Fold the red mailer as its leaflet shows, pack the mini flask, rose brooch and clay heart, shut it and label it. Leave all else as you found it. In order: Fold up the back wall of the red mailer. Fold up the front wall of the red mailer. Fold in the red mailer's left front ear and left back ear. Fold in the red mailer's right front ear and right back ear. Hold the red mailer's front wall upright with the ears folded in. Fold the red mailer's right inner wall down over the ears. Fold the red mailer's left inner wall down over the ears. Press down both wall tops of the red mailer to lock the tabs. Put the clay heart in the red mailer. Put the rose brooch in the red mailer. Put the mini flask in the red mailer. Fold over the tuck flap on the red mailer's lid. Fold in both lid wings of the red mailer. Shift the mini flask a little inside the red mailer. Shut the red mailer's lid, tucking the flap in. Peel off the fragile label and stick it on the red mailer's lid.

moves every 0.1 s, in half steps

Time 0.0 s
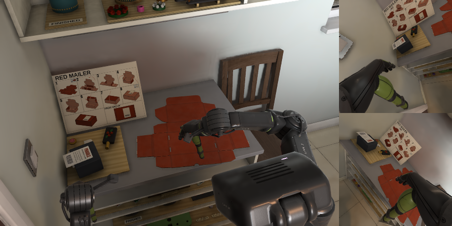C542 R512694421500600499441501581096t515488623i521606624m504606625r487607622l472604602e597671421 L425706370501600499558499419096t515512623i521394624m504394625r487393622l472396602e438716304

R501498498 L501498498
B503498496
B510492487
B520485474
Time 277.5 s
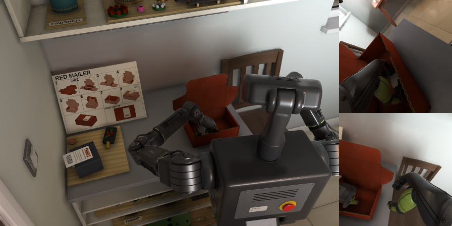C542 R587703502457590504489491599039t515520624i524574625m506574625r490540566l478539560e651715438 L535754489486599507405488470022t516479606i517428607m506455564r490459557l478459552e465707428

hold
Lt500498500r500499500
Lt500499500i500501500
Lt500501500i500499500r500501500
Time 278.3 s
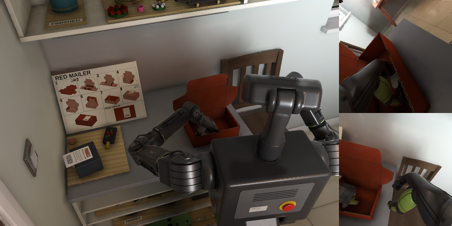C542 R587703502457590504489491599039t515520624i524574625m506574625r490540566l478539560e651715438 L535754489486599507405489470027t515483607i517426605m506455564r490459558l478459552e465707428

Li499497502
Li499496503
hold
Li499496503
hold
Li499496503
L499506497i499495503
hold
L499504497
L499488497i499494503
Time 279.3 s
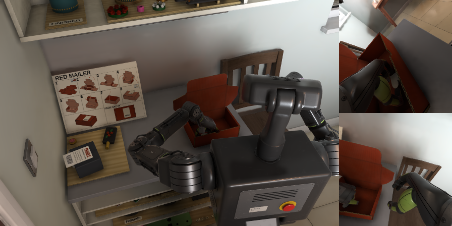C542 R587703502457590504489491599039t515520624i524574625m506574625r490540566l478539560e651715438 L535754489486599507405488470028t516483607i516425607m506455564r490459558l478459552e465707428

L499468497
L501444498i499498501
L500428496i500502499m500501505r500500503l500501502
L497416497i501503499m500500506r500501504l501503503
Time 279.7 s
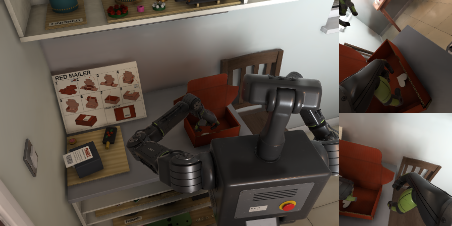C542 R587703502457590504489491599039t515520624i524574625m506574625r490540566l478539560e651715438 L535742489485599507405488470029t516483607i516421608m506456567r490459559l478460553e464703430

L492414494m500500506l500501505
L468422488m500500505r500499504
L438440478m500501504r500499504l500500503
L415460470
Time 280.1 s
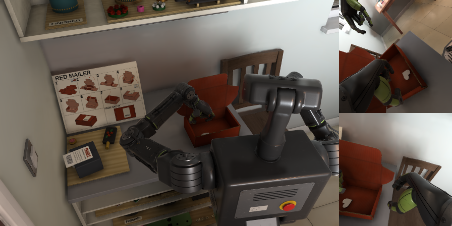C542 R587703502457590504489491599039t515520624i524574625m506574625r490540566l478539560e651715438 L525726486485599507405488470028t515483607i516423608m506456573r490459564l478461558e459696429

L401474466r500500502l500500502
L396482463t501500500m500500501
L396484468500496500500r500501501l501500501
L394488473503486503500
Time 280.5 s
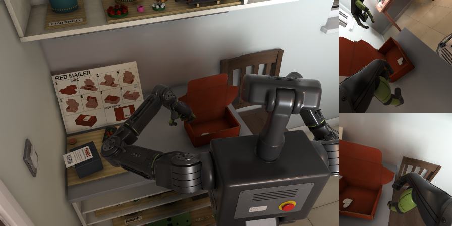C542 R586703502457590504489491599039t515520624i524574625m506574625r490540566l478539560e651715438 L502723479485599507406488467028t516483607i516423608m506457574r490460566l479461560e444693415

L393490479504476506500
L401494490506466507500e459472437
L412498499507460510500
L423500504507458510500
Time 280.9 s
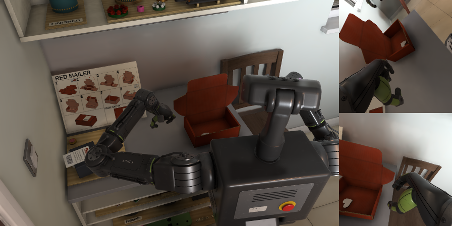C542 R586703502457590504489491599039t515520624i524574625m506574625r490540566l478539560e651715438 L481722478477597506419485443028t516483607i516423608m506456574r490460566l479461560e435687401

L427502506507458508500
L427502506507458508500
L429502507507458510500
L429502507508458510500
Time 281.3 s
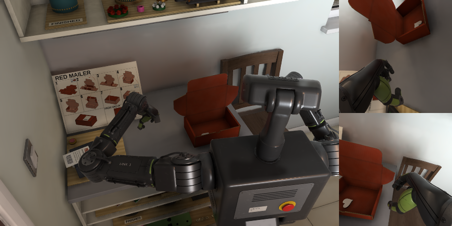C542 R586703502457590504489491599039t515520624i524574625m506574625r490540566l478539560e651715438 L466723479471596503439484422028t516483607i516423608m506456574r490460566l479461560e432685394

L427502506508458510500
L427500506507458510500
L429502507507458508500
L427502506509458509500
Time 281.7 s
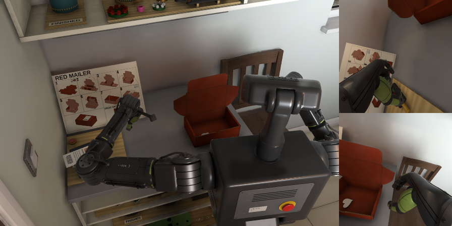C542 R586703502457590504489491599039t515520624i524574625m506574625r490540566l478539560e651715438 L447724481464593497473486405028t516483607i516423608m506456574r490460566l479461560e430684390

L429502507508458510500
L429500507508458510500
L429502507507458510500
L426502508507458510500
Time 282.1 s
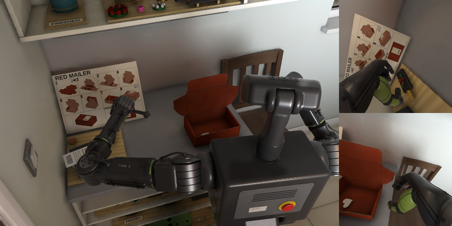C542 R586703502457590504489491599039t515520624i524574625m506574625r490540566l478539560e651715438 L430725483459591489506491401028t516483607i516423608m506456574r490460566l479461560e431684390

L426502508507458510500
L422502506508458510500
L416504505509460509500e505502518
L409506502507466508500
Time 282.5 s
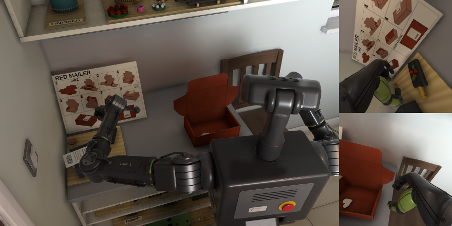C542 R586703502457590504489491599039t515520624i524574625m506574625r490540566l478539560e651715438 L412726484458589481537498407028t516483607i516423608m506456574r490460566l479461560e432686394

L405510500506474507500
L409516498503486503500
L415518494501496503500
L417518493
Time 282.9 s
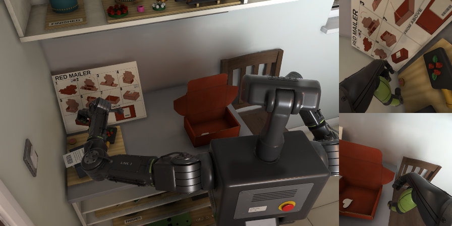C542 R586703502457590504489491599039t515520624i524574625m506574625r490540566l478539560e651715438 L391731484458588478546500411028t516483607i516423608m506456574r490460566l479461560e433687396

L420518492
L428516493
L441512495
L467506496
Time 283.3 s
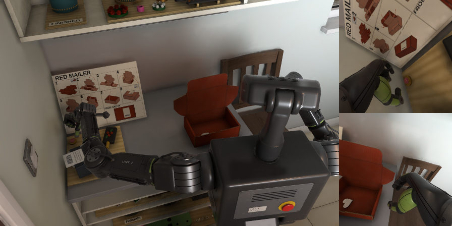C542 R586703502457590504489491599039t515520624i524574625m506574625r490540566l478539560e651715438 L376735483458588478545500411028t516483607i516423608m506456574r490460566l479461560e434688400

hold
hold
hold
hold
hold
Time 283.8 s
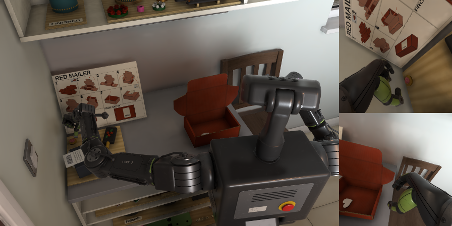C542 R586703502457590504489491599039t515520624i524574625m506574625r490540566l478539560e651715438 L376735483458588479545500411028t516483607i516423608m506456574r490460566l479461560e434688400

L492518498t499505504i499495505
L484538497
L484546497
L484542497t499502502
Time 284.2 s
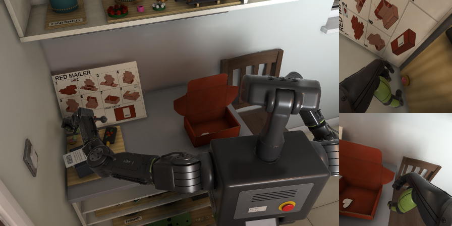C542 R586703502457590504489491599039t515520624i524574625m506574625r490540566l478539560e651715438 L373742483458588479545500411035t515487611i515418613m506456574r490460566l479461560e436690403

L488538497
L493530497
L495528496
L495524496
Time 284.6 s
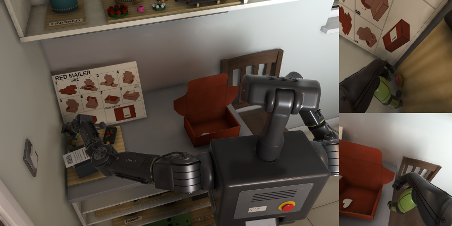C542 R586703502457590504489491599039t515520624i524574625m506574625r490540566l478539560e651715438 L371749482458588479545500411036t515488612i515418613m506456574r490460566l479461560e439693406

L497514497
Lt501500500
hold
L501502498
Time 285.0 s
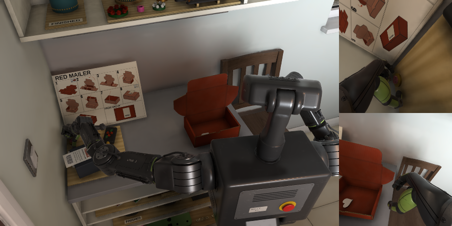C542 R587703502457590504489491599039t515520624i524574625m506574625r490540566l478539560e651715438 L370751482458588479545500411036t514488611i515418613m506456574r490460566l479461560e439694407

Lt502495495i501505494
L501504498i501505495
Lt502495496i501505496
L503500499t501496498i500504499
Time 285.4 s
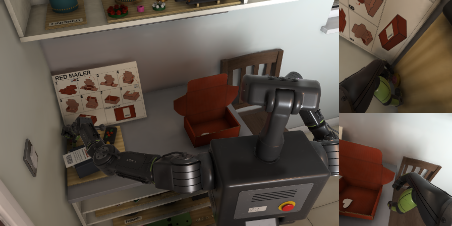C542 R586703502457590504489491599039t515520624i524574625m506574625r490540566l478539560e651715438 L370752482458588479545500411028t516483607i516423608m506456574r490460566l479461560e440694407

Lt501495500i501505500
L503500497t501495500
Li501505500
Li500505500
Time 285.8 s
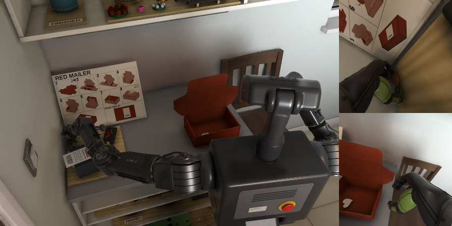C542 R586703502457590504489491599039t515520624i524574625m506574625r490540566l478539560e651715438 L370753482458588479545501411022t517478606i517427608m506456574r490460566l479461560e439694407

Li500505500
Lt500502500i500501500
L502502496t500500499i501503499m500500498r500499499l500500499
Lt500498499m500500497r500500497l500500497
Lt500497499i501505499m500500497
Lt500497500m500500497r500500497
Lm500500497r500500497l501499498
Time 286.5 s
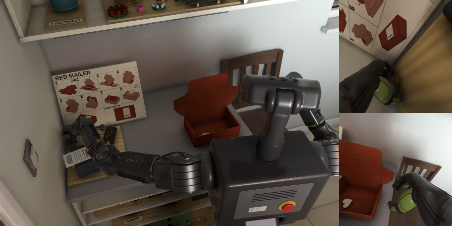C542 R586703502457590504489491599039t515520624i524574625m506574625r490540566l478539560e651715438 L370753482458588480545501411020t516478606i517428607m506456570r490460563l479461557e440694407

Lt500497500m500500497r500500497l501499498
Lm500500497r500500497l500499498
Lm500500497l500500498
Lm500500497r500499498l500500498
L502498496
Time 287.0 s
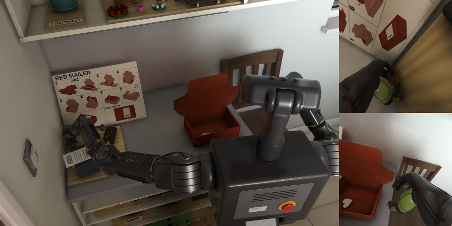C542 R586703502457590504489491599039t515520624i524574625m506574625r490540566l478539560e651715438 L370753482458588479545501411020t516477606i517428607m506456566r491460559l479460553e440694407

L503492497
L505484498t501497499i501505499m500499499r499499499l500499499
L507468499t501497499i500504499
L509456500t501498500i500502500m500500501l500499500
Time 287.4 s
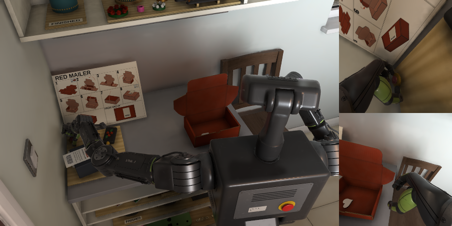C542 R586703502457590504489491599039t515520624i524574625m506574625r490540566l478539560e651715438 L371749482458588479545500411020t517478606i517429607m506455565r490459558l478459552e438693405

L514442502m500500502r500500501l500500501
L519434502t500498499r500500502l500501502e484472486
L519434502m500500502
L515442500
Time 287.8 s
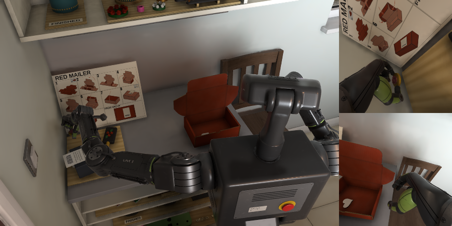C542 R586703502457590504489491599039t515520624i524574625m506574625r490540566l478539560e651715438 L373737483458588479545501411020t517478606i517429608m506456567r490459559l478460554e435688402

L511464501
hold
hold
hold
L530484503
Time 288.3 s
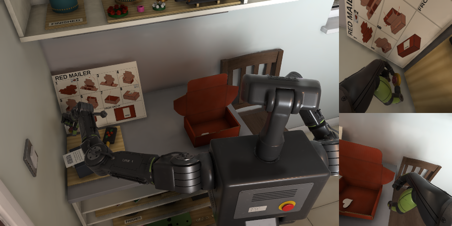C542 R586703502457590504489491599039t515520624i524574625m506574625r490540566l478539560e651715438 L375733483458588479545500411020t517478606i517429608m506456568r490459560l478460554e435687401

L557468504
L573460503
L582460503500502500500
L590468502498512499500
